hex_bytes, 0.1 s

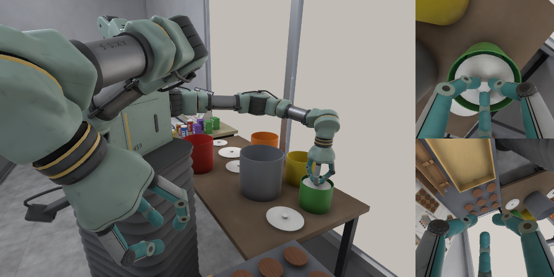R -71 224 253, 38 87 33, 30 -45 84, 28, tips 0 -22 146, 19 11 147, -19 11 147. L 413 472 769, -1 100 -1, 100 1 -8, 14, tips 0 15 145, 14 -8 146, -12 -7 146. Base. Camera 589, -1 34 94, 100 3 0

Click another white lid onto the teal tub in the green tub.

800800800800800800CC9800800800800800800800800800800804811800800800E0F800800800800800800800800800800800800
